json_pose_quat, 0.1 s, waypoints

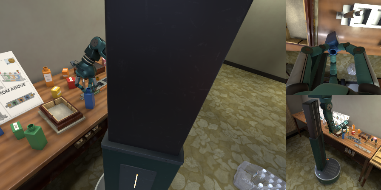R 209 343 129, 0 0 -100, 65 -76 0, 28, tips 0 -22 152, 20 11 152, -20 11 152. Base. Camera -410 5 634, 79 6 -61, 16 -98 12
{"arm": {"position": [0.209, 0.343, 0.129], "rotation": [0.000, -0.937, -0.348, 0.000], "gripper": 0.028, "thumb": [0.000, -0.022, 0.152], "index": [0.020, 0.011, 0.152], "middle": [-0.020, 0.011, 0.152]}, "base": [0.000, 0.000, 0.000]}

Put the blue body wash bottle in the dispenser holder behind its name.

{"arm": {"position": [0.209, 0.343, 0.126], "rotation": [0.001, -0.937, -0.348, 0.000], "gripper": 0.015, "thumb": [0.000, -0.014, 0.152], "index": [0.014, 0.008, 0.152], "middle": [-0.014, 0.008, 0.152]}}
